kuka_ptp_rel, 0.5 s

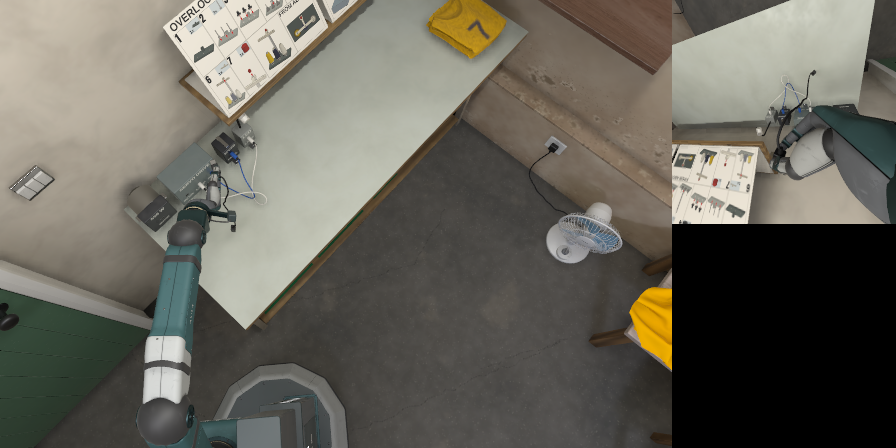R joints 94 18 83 27 -170, -14 -695 450, -18 -98 -3, 14 1 -99, 2, tips 15 35 124, 16 60 125, 7 45 62. Torso joints 612. Base. Camera -287 -170 1583, -1 -31 -95, -100 8 -2

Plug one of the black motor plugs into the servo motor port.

PTP_REL {A1 5.67, A2 9.35, A3 -14.14, A4 4.70, A5 0.15}
GRIP(0.0)
SET_thumb({thumb_x 0.1, thumb_y 6.2, thumb_z -2.0})
SET_index({index_x 1.2, index_y -6.6, index_z -2.8})
